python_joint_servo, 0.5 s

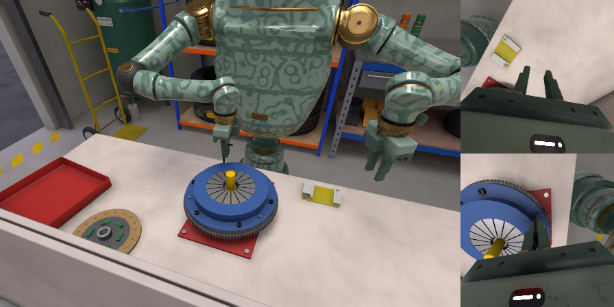R joints 70 28 -96 126 97 -108 37, 289 -75 132, 0 0 -100, -99 -11 0, 6. L joints 29 70 -29 128 116 -123 27, 339 349 210, 0 1 -100, 87 49 0, 30. Torso joints 401. Base. Camera 925 170 642, -75 -27 -60, -33 94 -1
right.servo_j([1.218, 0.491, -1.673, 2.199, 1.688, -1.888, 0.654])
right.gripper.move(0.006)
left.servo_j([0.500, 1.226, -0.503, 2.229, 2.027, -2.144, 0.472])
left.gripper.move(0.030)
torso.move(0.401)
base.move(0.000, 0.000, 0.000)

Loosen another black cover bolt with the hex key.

right.servo_j([1.245, 0.494, -1.660, 2.232, 1.731, -1.912, 0.343])
right.gripper.move(0.000)
left.servo_j([0.499, 1.226, -0.502, 2.229, 2.025, -2.143, 0.470])
